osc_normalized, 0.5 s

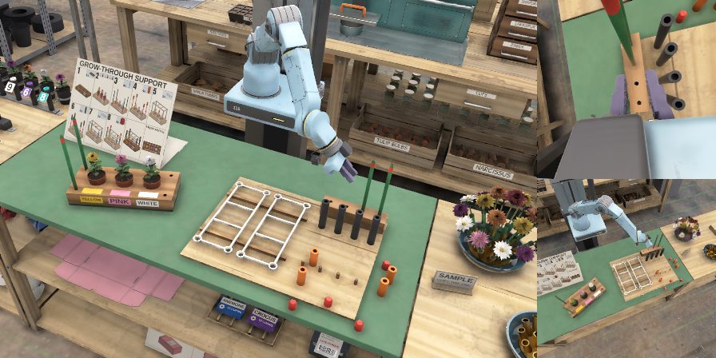R 529 505 184, -2 73 -68, 100 1 -1, 24. Base. Camera 1697 683 1064, -73 -28 -63, -40 92 5

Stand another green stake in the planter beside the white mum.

[-0.010, 0.031, -0.008, 0.000, 0.000, 0.000, 0.33, 0.000, 0.000, 0.000]
